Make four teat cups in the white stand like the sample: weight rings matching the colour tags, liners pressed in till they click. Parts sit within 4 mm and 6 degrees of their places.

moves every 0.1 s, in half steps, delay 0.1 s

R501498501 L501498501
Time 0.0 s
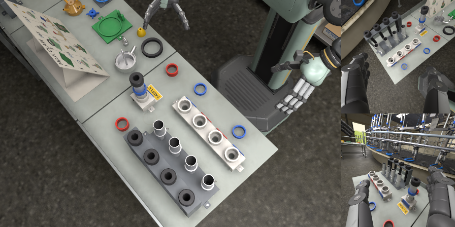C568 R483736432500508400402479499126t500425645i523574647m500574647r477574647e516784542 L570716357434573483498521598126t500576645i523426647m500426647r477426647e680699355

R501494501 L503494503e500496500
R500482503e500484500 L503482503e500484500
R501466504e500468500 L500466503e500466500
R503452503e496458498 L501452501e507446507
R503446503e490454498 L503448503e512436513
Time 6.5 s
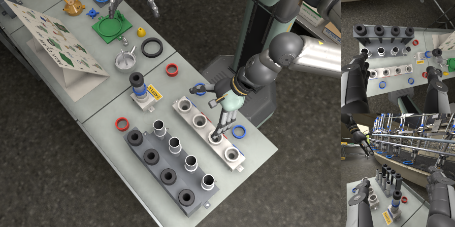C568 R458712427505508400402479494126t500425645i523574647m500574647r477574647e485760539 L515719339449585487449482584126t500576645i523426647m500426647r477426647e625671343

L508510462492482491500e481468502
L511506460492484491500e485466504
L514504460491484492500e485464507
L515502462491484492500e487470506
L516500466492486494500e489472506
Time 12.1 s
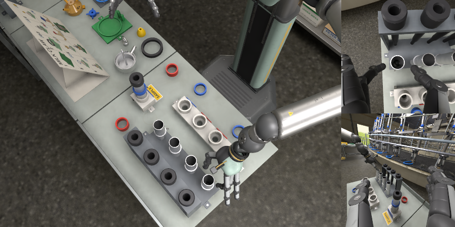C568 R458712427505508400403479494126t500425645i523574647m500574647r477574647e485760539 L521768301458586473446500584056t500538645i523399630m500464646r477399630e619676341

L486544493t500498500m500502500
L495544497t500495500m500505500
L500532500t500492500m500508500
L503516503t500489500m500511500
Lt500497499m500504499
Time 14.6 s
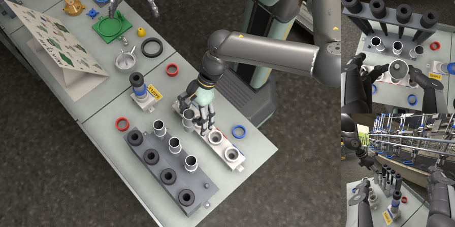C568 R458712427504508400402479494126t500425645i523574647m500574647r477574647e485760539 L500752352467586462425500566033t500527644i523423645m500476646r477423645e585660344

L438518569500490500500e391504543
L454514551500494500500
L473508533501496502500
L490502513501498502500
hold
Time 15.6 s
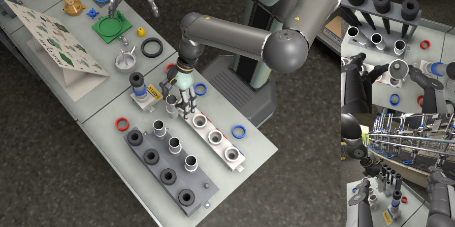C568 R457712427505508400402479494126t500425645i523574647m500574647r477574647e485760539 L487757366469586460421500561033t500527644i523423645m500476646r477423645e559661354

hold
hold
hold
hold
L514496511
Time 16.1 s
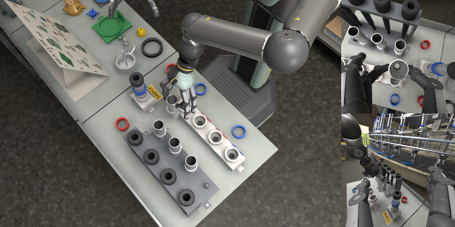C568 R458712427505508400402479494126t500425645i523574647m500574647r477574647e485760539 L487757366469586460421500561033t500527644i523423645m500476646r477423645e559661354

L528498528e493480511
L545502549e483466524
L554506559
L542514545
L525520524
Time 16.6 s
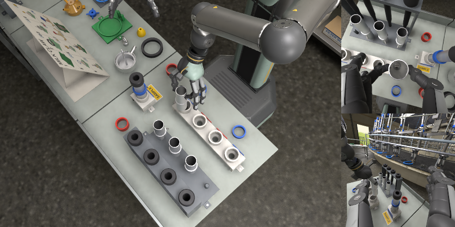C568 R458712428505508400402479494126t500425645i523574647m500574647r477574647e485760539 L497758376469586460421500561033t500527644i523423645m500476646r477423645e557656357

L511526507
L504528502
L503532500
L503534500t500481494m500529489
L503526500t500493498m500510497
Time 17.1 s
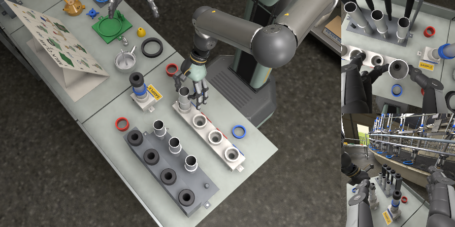C568 R457712427505508400402479494126t500425645i523574647m500574647r477574647e485760539 L498766378469586460421500561033t500527644i523423645m500476646r477423645e553661358

L503512500t500501500m500501500
Lm500500499
Lt500501500m500500499
hold
Lt500503500i500497499m500497500r500497499
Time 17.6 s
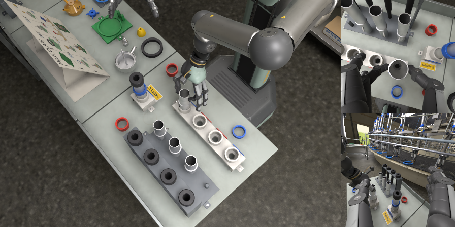C568 R458712427505508400402479494126t500425645i523574647m500574647r477574647e485760539 L498769378469586460421500561038t500529645i523423645m500473646r477423645e552664357

Lt500506500i500490495m500493501r500490495
Lt500508500i500487493m500493501r500487493
Lt500504500i500486492r500486492
L503496500i500488493m500498500r500488493
L505484503t500503500i500490493m500496500r500490493
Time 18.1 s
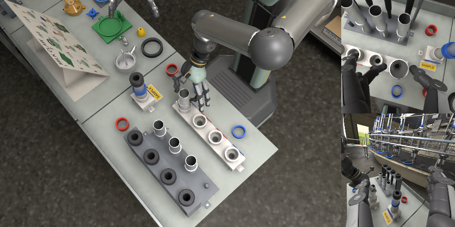C568 R457712427505508400402479494126t500425645i523574647m500574647r477574647e485760539 L498769378469586460421500561051t500535644i523409637m500467647r477409637e552664357

L510480510t500506500i500492493m500494500r500492493
L517494517500506500500i500494495r500494495
L523516528502514499500
L530542537503524497500
L538560544503530497500e497540490
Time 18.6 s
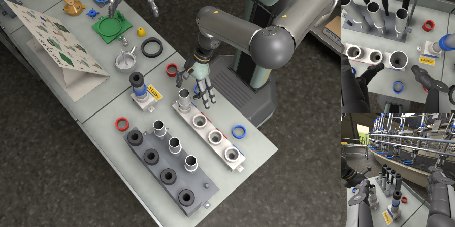C568 R458712428505508400402479494126t500425645i523574647m500574647r477574647e485760539 L501769383467587463425500567061t500540644i523397629m500461646r477397629e552663357

L537562542503534497500
L535560543503536497500
L534560542503536497500
L537562542503536497500e533576468
L537562545503536497500e550592467
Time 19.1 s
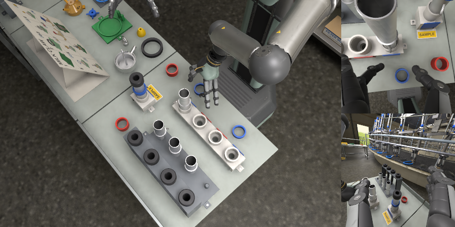C568 R457712427505508400402479494126t500425645i523574647m500574647r477574647e485760539 L510787395460589477451500587062t500541644i523397629m500461646r477397629e553676354

L535560543502532499500e554596471
L527544532500522500500e537568482
L519528520502512499500e519534495
L509512511e509512498
L502502506500502500500e504504499
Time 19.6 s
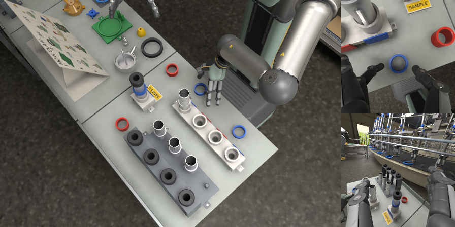C568 R458713427505508400402479494126t500425645i523574647m500574647r477574647e485760539 L517799403458590487470500595062t500541644i523397629m500461646r477397629e562695348

L501498502
hold
hold
L493514498
L485528497t500498500m500502500
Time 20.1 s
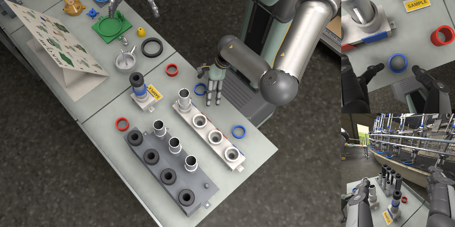C568 R458712427505508400402479494126t500425645i523574647m500574647r477574647e485760539 L517800403458590487470500596062t500541644i523397629m500461646r477397629e563696348

L487536497t500495500m500505500e514536499
L497536500t500491500m500509500e527546496
L504522499t500497500m500504500e523532497
L503506500t500488498i500502502m500518496r500502502
Lt500479495i500505504m500532490r500505504
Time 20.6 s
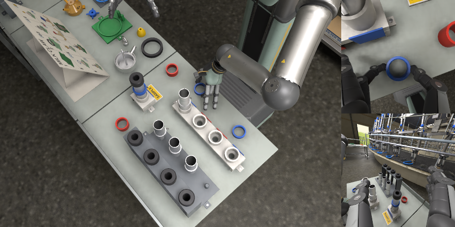C568 R458712427505508400402479494126t500425645i523574647m500574647r477574647e485760539 L515808403458590486470500596051t500536645i523397629m500467646r477397629e567704348

Lt500470490i500507506m500542482r500507506
Li500507505r500507505
Lt500469489i500506505m500543481r500506505
L503490500t500470490i500507505r500507505
L503474500i500507504m500542481r500507504
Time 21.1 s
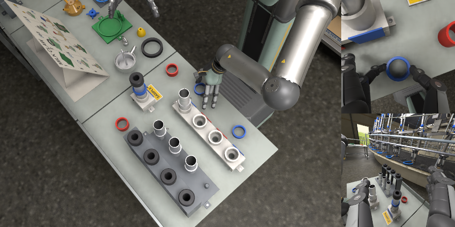C568 R458712427505508400402479494126t500425645i523574647m500574647r477574647e485760539 L514808403458590487470500596046t500533644i523406636m500469646r477406636e567704348

L502446499500498500500
L499414498500496500500i500506503m500542482r500506503
L495394494500496500500i500507504r500507504
L491388489500496500500
L488388482500494500500t500471491i500507503r500507503e496400501
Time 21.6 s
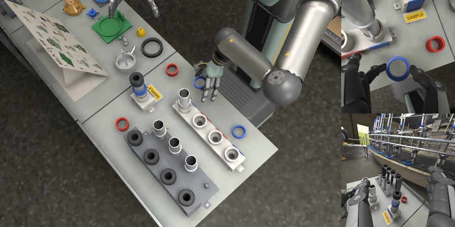C568 R458712427505508400402479494126t500425645i523574647m500574647r477574647e485760539 L514791402458590486469500595046t500533644i523415641m500469646r477415641e565693347

L483390473499494498500
L475396461499494498500
L465408448500494500500
L457430435500494500500t500472491m500541483
L449458422500494500500
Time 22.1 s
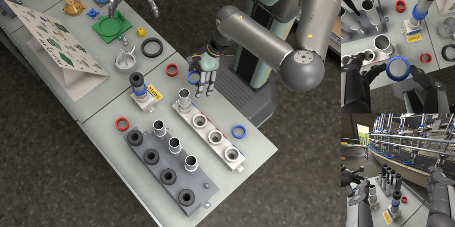C568 R458712428505508400402479494126t500425645i523574647m500574647r477574647e485760539 L506761391459590484463500593046t500533644i523422645m500469646r477422645e570670346

L453484427
L467500447498498501500
L482504471
hold
hold
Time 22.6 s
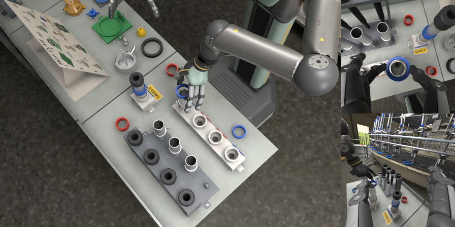C568 R457712427505508400402479494126t500425645i523574647m500574647r477574647e485760539 L497759377460590482460500592046t500533644i523422645m500469646r477422645e578670343

hold
L503498500
hold
hold
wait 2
L505506503e496502501
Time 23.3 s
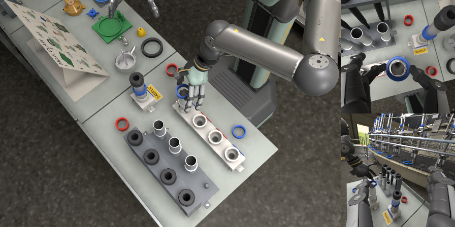C568 R458712427505508400402479494126t500425645i523574647m500574647r477574647e485760539 L497759377460590482460500592046t500533644i523422645m500469646r477422645e578670343

L509516505e497504500
L507518505
L504518502
L503526500
L503538500
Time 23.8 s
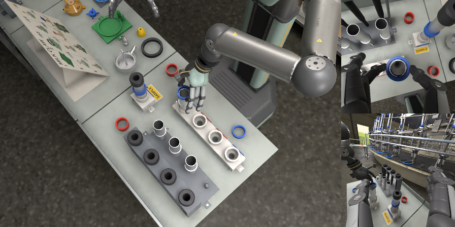C568 R458712427505508400402479494126t500425645i523574647m500574647r477574647e485760539 L498763377459590482461501592046t500533644i523422645m500469646r477422645e577672343

L501552502
L501564502
L503554500
L503536500t500479494m500532489
L504518502t500493499m500511498
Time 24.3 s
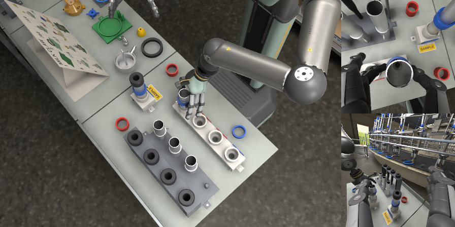C568 R457712427505508400402479494126t500425645i523574647m500574647r477574647e485760539 L498777377460590482461500592046t500533644i523422645m500469646r477422645e575681343

L504510502t500501500m500500501
Lm500499500
Lt500501500
hold
Lt500502500i500498499m500498500r500498499
Lt500506500i500491496m500494500r500491496
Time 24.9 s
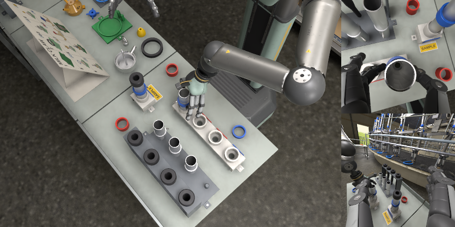C568 R458712427505508400402479494126t500425645i523574647m500574647r477574647e485760539 L498780378460590482461500592051t500536644i523422645m500466646r477422645e575683343

Lt500507500i500487493m500493500r500487493
Li500483490m500496500r500483490
L501496502t500502501i500485490r500485490
L501482502
L501464502i500493495r500493495
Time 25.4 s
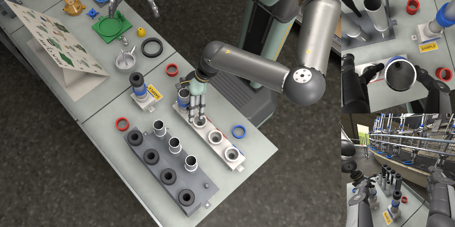C568 R458712427505508400402479494126t500425645i523574647m500574647r477574647e485760539 L498779378460590482461500592063t500542645i523403634m500461647r477403634e575683343

L503434500e504456502
L502410496500498500500i500498498r500498498e508440504
L500406474500494500500e524440501
L499416449500490500500i500497498r500497498
L501434422500486503500
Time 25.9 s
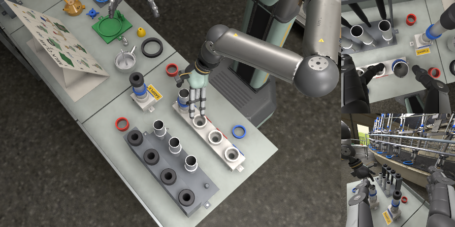C568 R458712428505508400402479494126t500425645i523574647m500574647r477574647e485760539 L498760374460590481458500591063t500541645i523400632m500461647r477400632e578672343

L501456403500486503500i500498498r500498498
L502472395498486501500i500499499r500499499
L501482393498484501500
L503488394497482503500
L505492392497482503500
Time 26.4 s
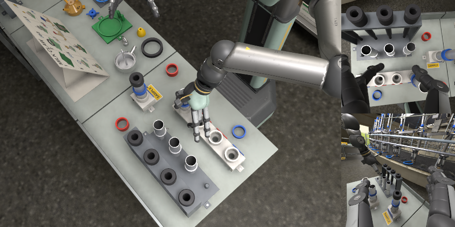C568 R458712427505508400402479494126t500425645i523574647m500574647r477574647e485760539 L498750347461589475445500584063t500541645i523398629m500461647r477397629e592668341

L505498392497482503500e514502499
L505500392497482503500
L503500394497482503500
L503502394497484503500
L506504394497484503500
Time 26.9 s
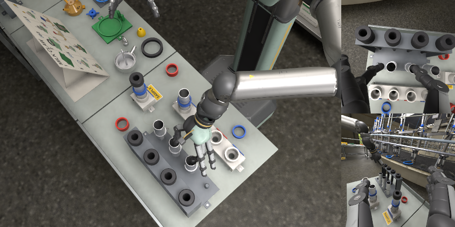C568 R458712427505508400402479494126t500425645i523574647m500574647r477574647e485760539 L499750317464588467432500574063t500541645i523397629m500461647r477397629e597670340

L506504394497486503500
L507506398498488501500
L507504404498488501500
L504504429498492501500
L503500456498494501500
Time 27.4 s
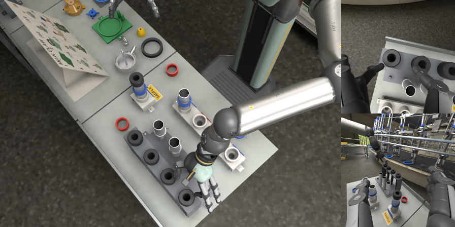C568 R458712427505508400402479494126t500425645i523574647m500574647r477574647e485760539 L500752289468587462424500565063t500541645i523397629m500461647r477397629e593673340

L503498482
hold
hold
hold
hold
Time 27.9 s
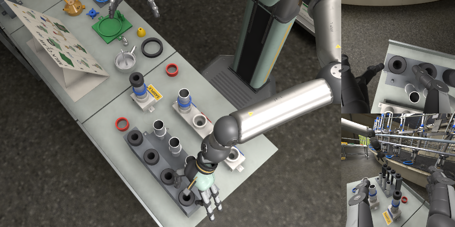C568 R458712427505508400402479494126t500425645i523574647m500574647r477574647e485760539 L500752285468587462423500564063t500541645i523397629m500461647r477397629e592674340

hold
L500498503
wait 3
L496516498
L493536495t500498500m500502500
L495546497t500495500m500505500
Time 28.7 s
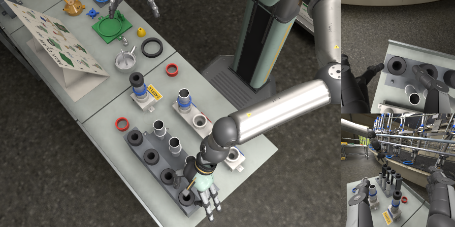C568 R458712427505508400403479494126t500425645i523574647m500574647r477574647e485760539 L500753285468587461423500564063t500541645i523397629m500461647r477397629e591675340

L499540498t500492500m500509500
L501524502t500489500m500511500
Lt500498499i500501501m500504499r500501501
Lt500494498i500504504m500512497r500504504
Lt500486496i500506505m500523493r500506505
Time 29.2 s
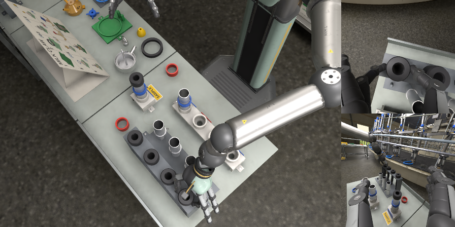C568 R458712427505508400403479494126t500425645i523574647m500574647r477574647e485760539 L499762284468587461423500564049t500535645i523398629m500468646r477398629e589679340

L500494503t500481495i500506505m500529491r500506505
L500480503i500506505m500527491r500506505
L501462504t500477494i500506505m500531490r500506505
L503432503i500507505r500507505
L503406503t500478494m500529490
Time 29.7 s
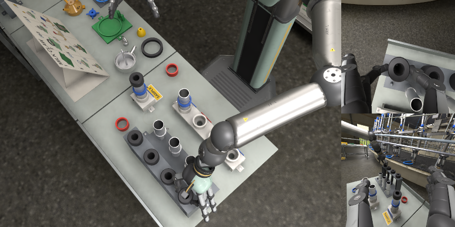C568 R458712427505508400402479494126t500425645i523574647m500574647r477574647e485760539 L499758284468587461423500564040t500531644i523405636m500473645r477405636e589677340

L501390502t500480494m500527490
L503392503t500484495i500504502m500523492r500504502e492444512
L500390503t500488497i500504503m500518495r500505503e489444515
L500392503t500492498i500505503m500513496r500505503
L501416504t500494499m500510498r500505503
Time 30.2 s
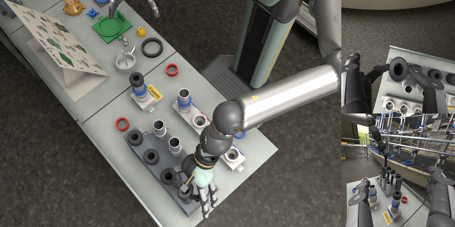C568 R458712427505508400403479494126t500425645i523574647m500574647r477574647e485760539 L499728284468586461423500564035t500528644i523413641m500475646r477414641e590664342

L502438509500502500500t500496499i500500499m500507498
L501460530499504498500t500497500i500500499m500506499r500502501
L500470557500506500500i500501500m500505499
L503478586500508500500i500504502r500499499
L502482604500510500500r500499499
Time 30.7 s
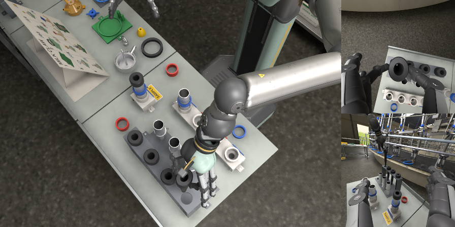C568 R458712427505508400402479494126t500425645i523574647m500574647r477574647e485760539 L499715293467586462425500566039t500530645i523416642m500473646r477418644e592657344

L502484612500514500500
L500488611500516500500t500493498i500502501m500509498r500502501e520472509
L499492609500516500500t500492498i500502501m500511497r500503501e517456517
L500494611502516499500i500502501e510464515
L502496612502516499500i500502501m500512497r500503501e505480509
